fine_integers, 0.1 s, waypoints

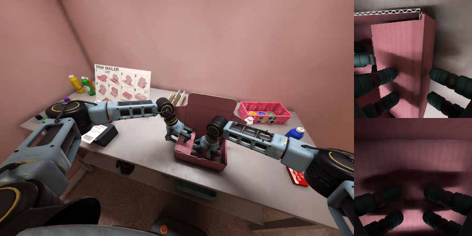R 477 -22 -2, 2 7 -100, -2 100 7, 25, tips 19 -21 109, 19 20 109, -19 20 109, -19 -20 109. L 477 106 53, 0 -37 -93, -1 93 -37, 37, tips 19 27 111, 19 -27 111, -19 -26 110, -19 27 111. Base. Head 17 45. Camera 128 26 572, 68 21 -70, 29 -96 0
47657,-2197,-244,-278,31187,1087,2495,1854,-2081,10932,1857,2034,10891,-1857,2040,10908,-1857,-2020,10862,47684,10589,5264,229,-30820,5905,3710,1851,2667,11102,1857,-2663,11093,-1857,-2567,10993,-1857,2662,11105,0,0,0,2985,7816

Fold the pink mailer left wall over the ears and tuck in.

47633,-2304,-1477,-232,31042,1301,3564,1854,-3240,11733,1857,2007,10865,-1857,2013,10882,-1857,-2028,10852,48011,11218,1664,367,-31428,220,3735,1850,2706,11043,1857,-2616,11047,-1857,-2670,11058,-1857,2625,11050,2,-45,-2,2960,7816
